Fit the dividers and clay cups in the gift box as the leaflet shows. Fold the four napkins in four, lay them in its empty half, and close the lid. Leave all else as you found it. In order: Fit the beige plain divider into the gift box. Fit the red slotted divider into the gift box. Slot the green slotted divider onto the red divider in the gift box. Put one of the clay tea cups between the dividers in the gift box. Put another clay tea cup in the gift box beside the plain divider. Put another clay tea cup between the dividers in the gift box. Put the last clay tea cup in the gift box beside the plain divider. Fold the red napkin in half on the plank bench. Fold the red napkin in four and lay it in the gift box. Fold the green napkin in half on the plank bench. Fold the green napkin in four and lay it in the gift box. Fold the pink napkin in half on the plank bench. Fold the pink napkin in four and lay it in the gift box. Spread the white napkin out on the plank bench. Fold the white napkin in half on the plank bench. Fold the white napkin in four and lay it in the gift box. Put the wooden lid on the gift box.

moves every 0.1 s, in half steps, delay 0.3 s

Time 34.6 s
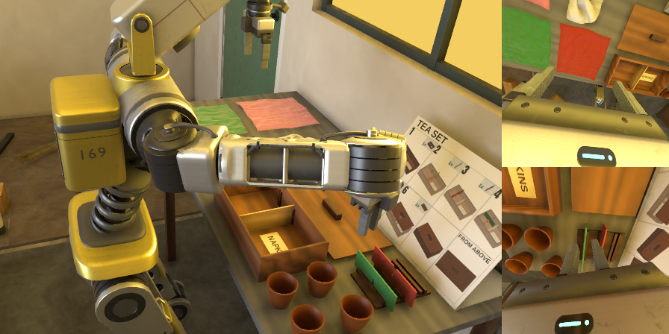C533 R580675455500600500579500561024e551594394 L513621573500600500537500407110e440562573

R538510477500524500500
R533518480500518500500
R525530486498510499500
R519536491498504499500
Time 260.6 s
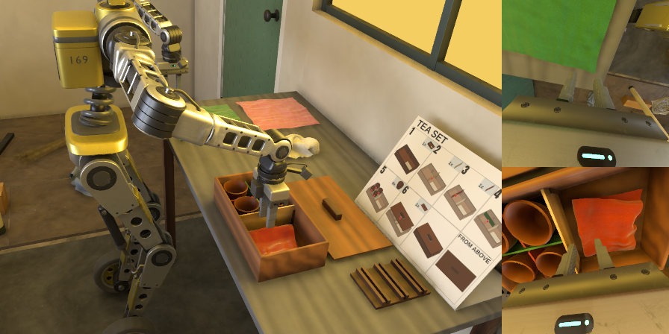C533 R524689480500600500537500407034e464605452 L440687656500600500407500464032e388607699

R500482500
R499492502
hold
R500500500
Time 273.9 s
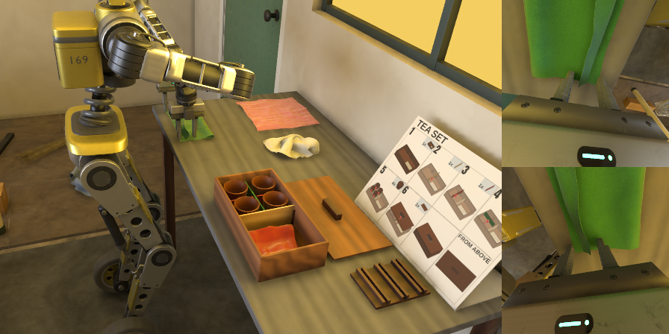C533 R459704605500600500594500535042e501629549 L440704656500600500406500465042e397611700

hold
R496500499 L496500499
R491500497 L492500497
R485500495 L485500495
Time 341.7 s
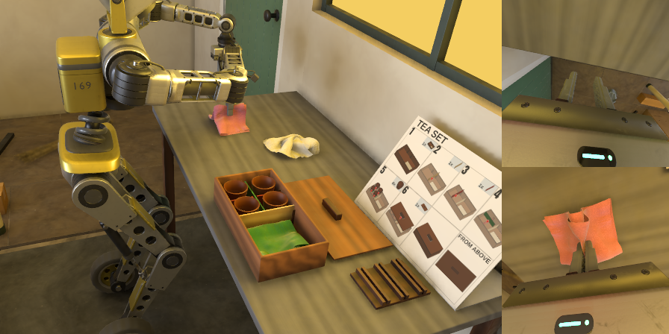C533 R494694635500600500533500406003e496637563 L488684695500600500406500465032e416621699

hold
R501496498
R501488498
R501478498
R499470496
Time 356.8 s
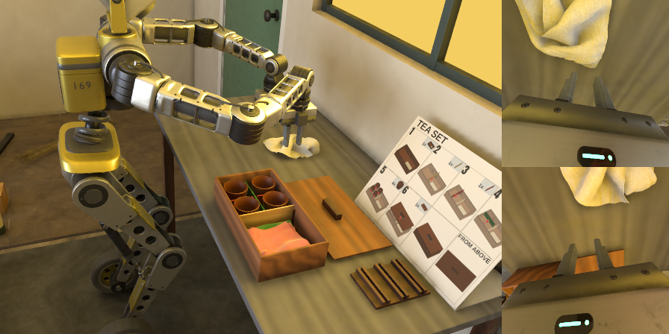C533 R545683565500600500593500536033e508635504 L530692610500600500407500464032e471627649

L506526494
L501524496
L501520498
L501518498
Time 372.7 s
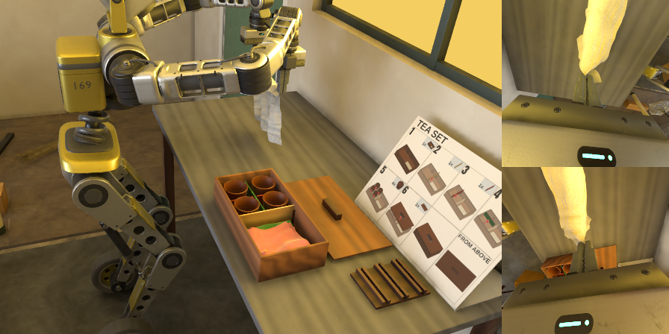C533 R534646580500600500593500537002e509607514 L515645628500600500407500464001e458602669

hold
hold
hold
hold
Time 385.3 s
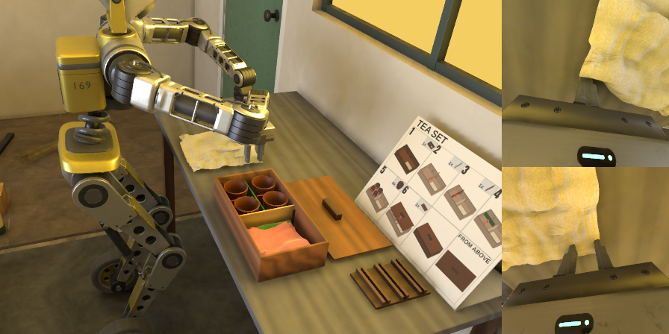C533 R517705572500600500593500537032e507636502 L507705615501600500407501463000e461631668

R495504496
R495504496500500500497
R495504496
R495504496499500502495
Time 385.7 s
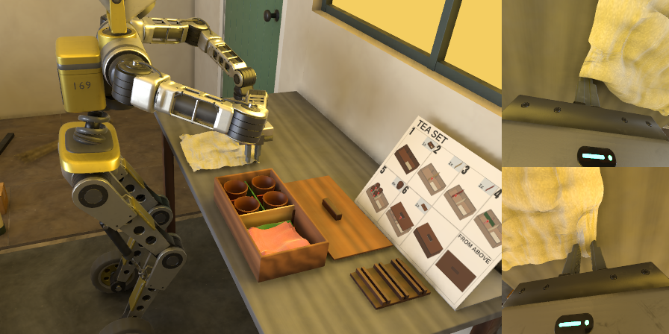C533 R516705572500600501593499537019e507635501 L507705615501600500407500463000e461631668

R494504498
R494504498500500500497
R492504497
R495504496500500500503
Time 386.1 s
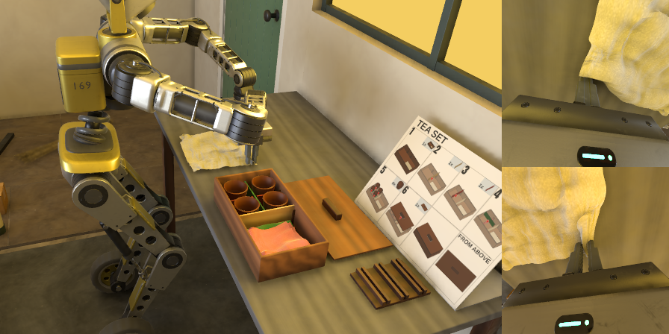C533 R515705571500600500593500537011e507635501 L507705615501600500407501463000e461631668

hold
R498504499
R499504497497500501497
hold
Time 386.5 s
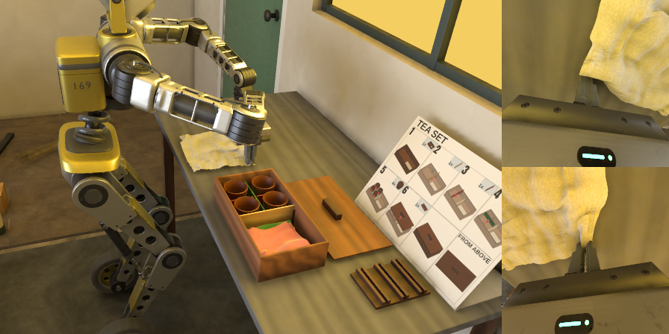C533 R514705571501600501593499537008e507635500 L507705615501600500407500463000e461631668

R500504500
R500504500500500500505
hold
hold
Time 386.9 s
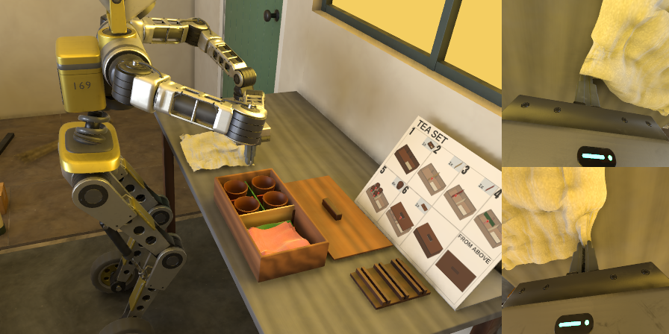C533 R514705571500600500593500537002e507635501 L507705615501600500407500463000e461631668

R500504500500500500495
hold
hold
hold
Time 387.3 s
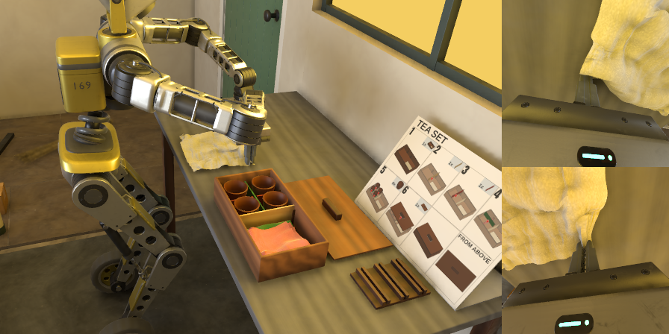C533 R514705571500600500593500537004e507635501 L507705615501600500407501463000e461631668

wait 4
L499504504
L498504506
L497504509
L495504515
L493504519
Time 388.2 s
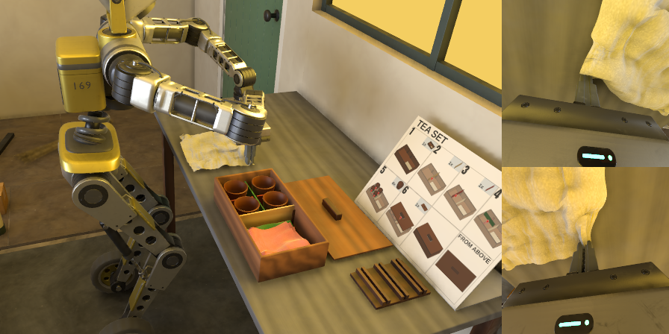C533 R514705571501600500593499537002e507635501 L507705616501600500407501463000e461631668

L493504521
L492504523501500503500
L492504523
L492504523
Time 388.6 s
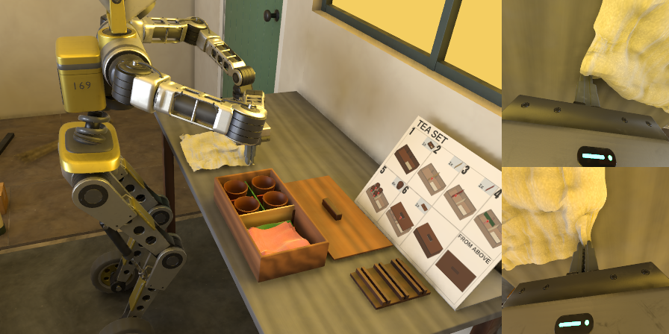C533 R514705571501600500593499537002e507635501 L505705619501600499407501463000e459631671

L491504520e492490512
L493504519e492494510
L494504517e493500508
L495504513
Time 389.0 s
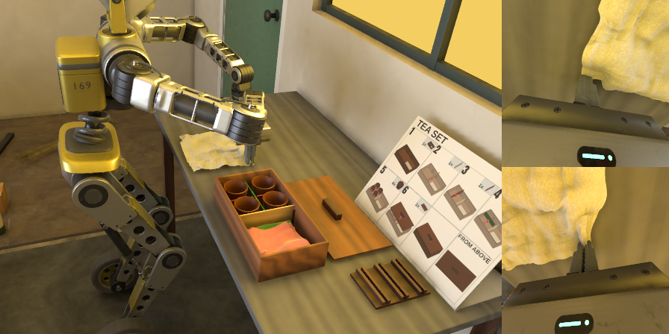C533 R514705571501600500593499537002e507635501 L504705622500600500407500463000e457631673

L497504509
hold
L497504503
hold
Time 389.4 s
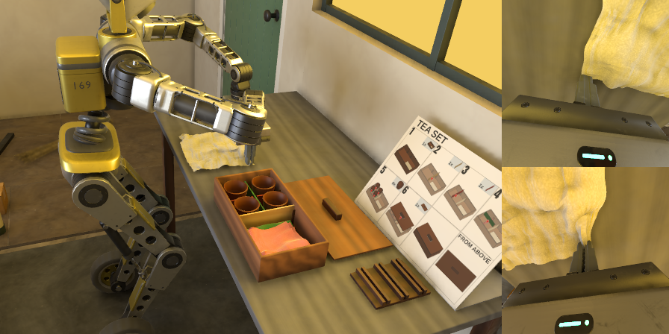C533 R514705571501600500593499537002e507635501 L503705625500600500407500464000e455630675

hold
L499500502
L499494502
L500486500
L501478498500500500510
R499504497 L500476494500500500509
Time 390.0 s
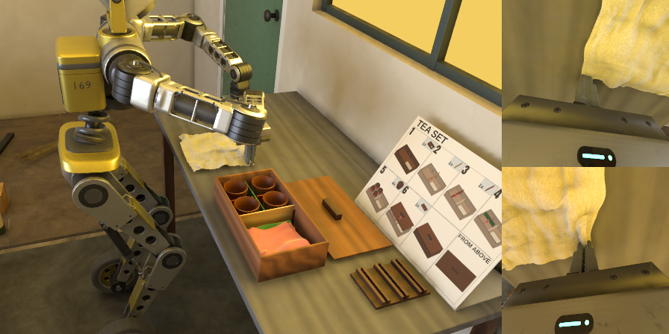C533 R514705571501600500593499537002e507635501 L503705626500600500407500463000e455630676

L499480489500500500522
L498486482
L495492477
L495500477
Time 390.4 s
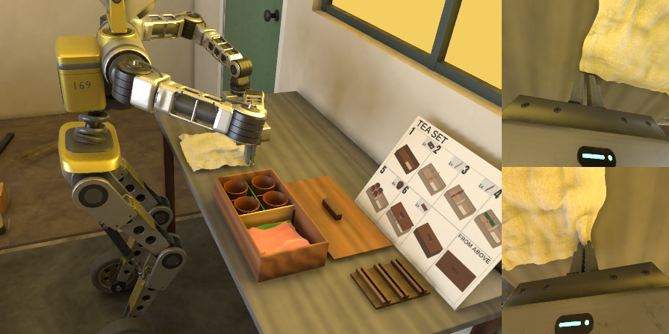C533 R514705571501600500593499537002e507635501 L503701625500600500407500463009e455628676

L496506480
L497510484
L498514489
L499520496
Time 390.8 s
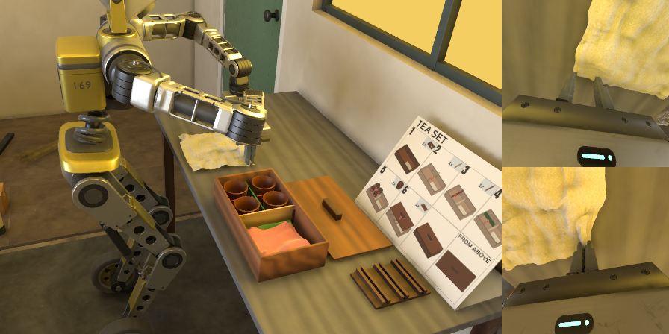C533 R514705571501600500593499537002e507635500 L502699620500600500407500463032e457627674

L500522500
L500520500
L500516500
L500512500
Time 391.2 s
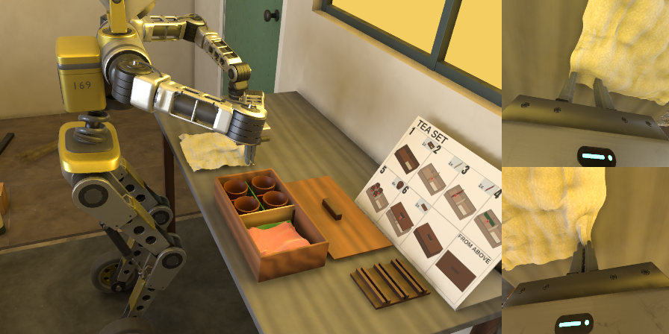C533 R514705571501600500593499537002e507635500 L501703618500600500407500463032e458629673

R500504500 L500508500
R501504498
hold
hold
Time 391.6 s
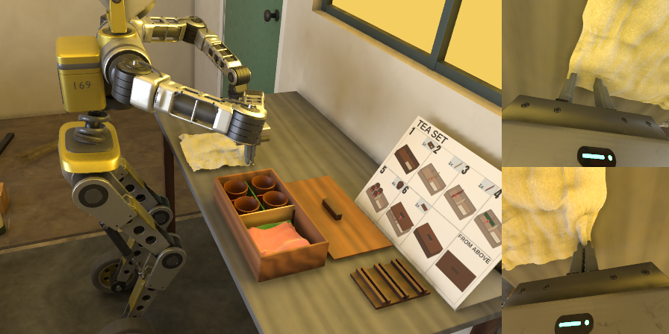C533 R514705571501600500593499537002e507635500 L501705618500600500407500463032e458631672

L496510499501500503495
L492508497501500503490
L491508497
L490510499500500500497
R500504500
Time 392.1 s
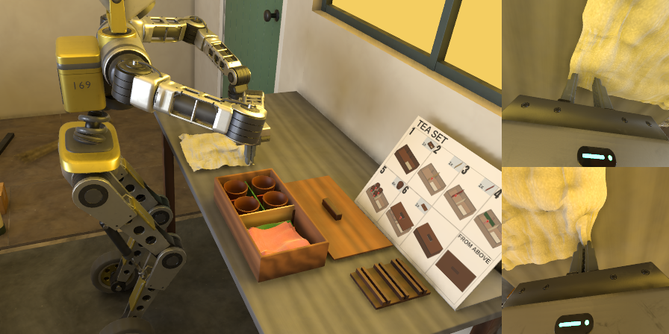C533 R514705571501600500593499537002e507635500 L501705618500600500407500463022e458631672

L492508499499500502496
L492510499
L492510499499500502496e500500500
L490508499e499496502
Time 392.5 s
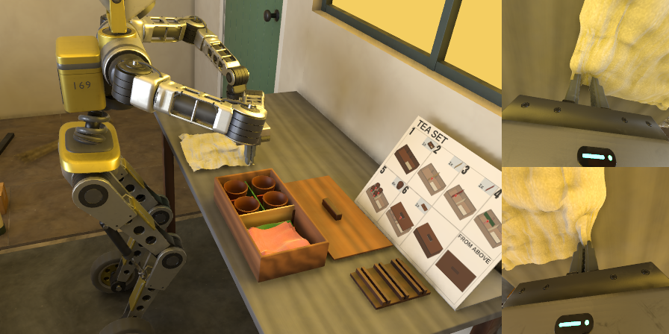C533 R514705571501600500593499537002e507635501 L500705618500600500407500463015e458631672

L492508499499500502497
L492508499
L492508499501500503497
hold
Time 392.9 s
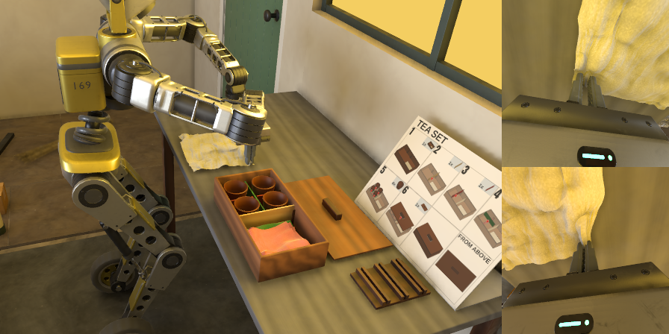C533 R514705571501600500593499537002e507635501 L499705617500600500407500464007e458630673

hold
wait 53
R498500499 L494504500
R496494499499502502500 L492498499
R493482495 L490486499500502500500
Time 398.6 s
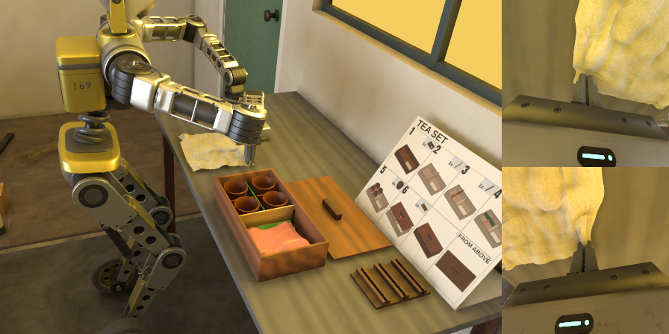C533 R514705571501600500593499537002e507635501 L498705617500600500407500464002e458630673

R487470494500504500500 L487472495498504499500
R481464493500504500500 L483464494498504499500
R477464492500504500500 L479464493
R474466491 L474466491
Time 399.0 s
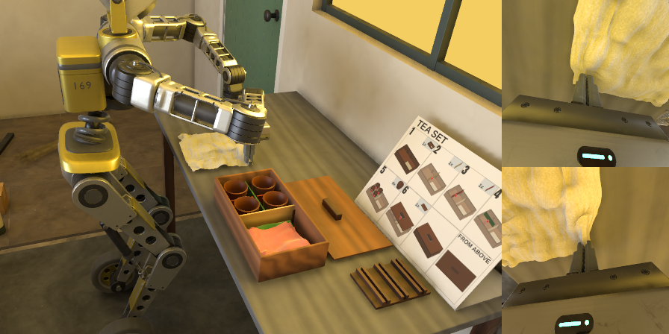C533 R512703570500600500593500536002e507634500 L497703617500600500406500465002e457630673

R470468490 L468468489
R464474488 L463474489
R462478487 L463478489500502500500
R460484486 L462484487
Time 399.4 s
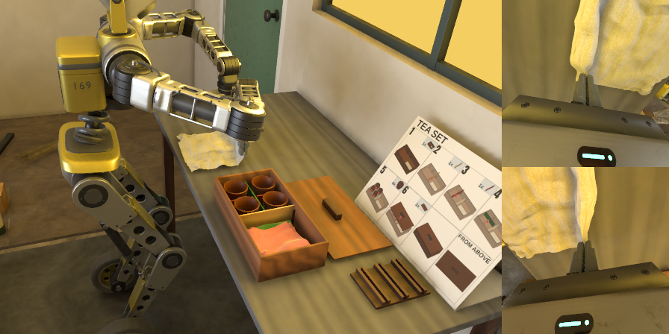C533 R507695568500600500594500533002e507631497 L491695615500600500406500466002e456626676

R458490486 L458490486
R458496486 L456496487e500490500
R458502486e496504494 L458502488e500494500
R458508486e497502490 L458508488
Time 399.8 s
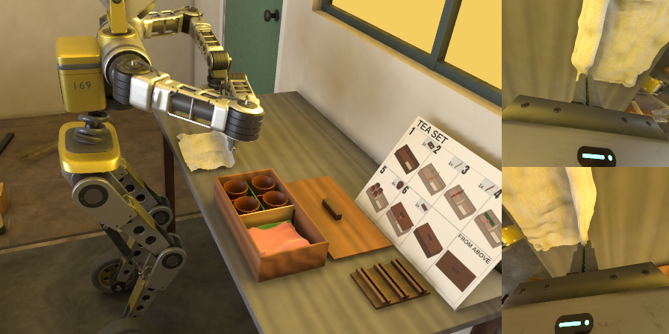C533 R498690565500600500594500533002e506629494 L483691612500600500406500467002e454624677

R458516486e497504497 L458514486499500502500
R462522487 L462522487
R464526488 L464526488
R468530489 L468530489
